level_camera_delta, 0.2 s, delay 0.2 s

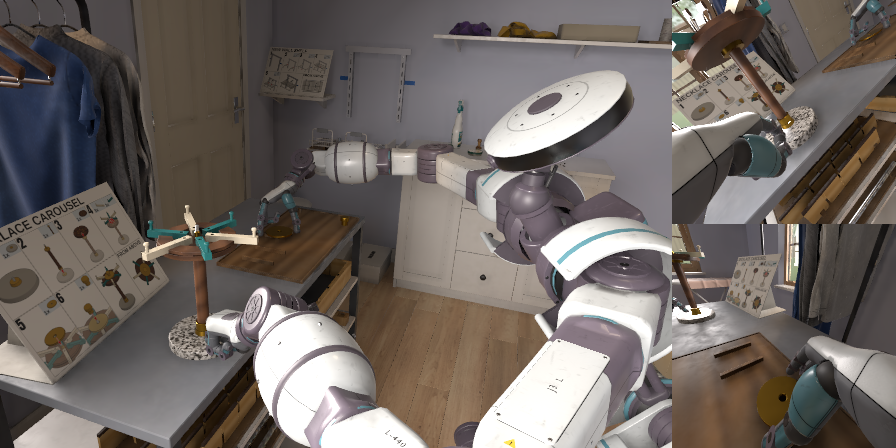R -164 618 1475, 15 87 -47, -95 -1 -32, 68, tips 22 -2 153, 22 119 155, 9 54 93. L -193 631 798, -17 98 13, 76 21 -61, 0, tips 45 -96 117, 40 -136 150, 8 -50 80. Base. Camera 1469, 1 37 93, 100 -4 0

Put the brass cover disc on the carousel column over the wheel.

R501500500500500500492t500507500i500494500m500500501 L500500500500500500500t500500501i500500500m500500500 B500500500
